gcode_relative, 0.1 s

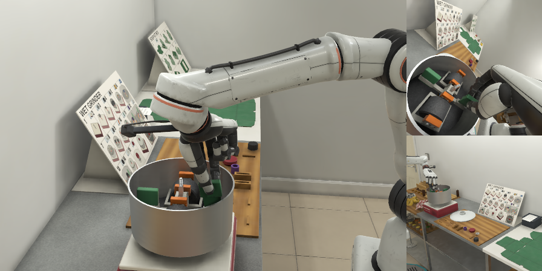R 514 134 1031, -19 -12 -97, 16 -98 9, 8, tips 22 51 176, 34 80 178, 10 80 177, -15 61 79, -31 59 72. Base. Camera 264 991 1541, 27 -87 -41, -95 -30 1

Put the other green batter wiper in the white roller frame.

G91 G1 X-0.9 Y-2.1 Z-0.9 A1.1 B-0.6 C0.0 S0.0
